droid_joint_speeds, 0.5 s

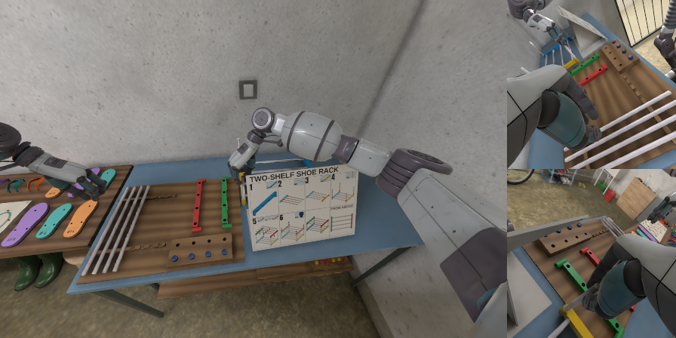R joints 86 33 -73 88 106 -78 -67, 667 -25 164, -1 1 -100, -43 90 2, 1, tips 22 43 153, 25 74 155, 9 55 79. L joints 81 74 -67 84 -60 81 95, 618 510 204, -1 0 -100, 0 100 0, 12, tips 21 -42 153, 29 -74 155, 6 -74 154. Torso joints 513. Base. Head -7 43. Camera 174 -10 689, 72 -9 -69, -12 -99 0

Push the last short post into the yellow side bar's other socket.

[0.07, 0.01, 0.05, 0.05, 0.04, -0.07, 0.08, 0.95, 0.000, -0.006, 0.000, -0.001, 0.005, 0.000, 0.000, -0.003, 0.015, 0.00, 0.00, 0.00, 0.00, 0.00, 0.00, 0.00, 0.90, 0.000, 0.000, 0.000, 0.000, 0.000, 0.000, 0.000, 0.000, 0.000, 0.000, 0.000, 0.000, 0.000, 0.00, 0.00]
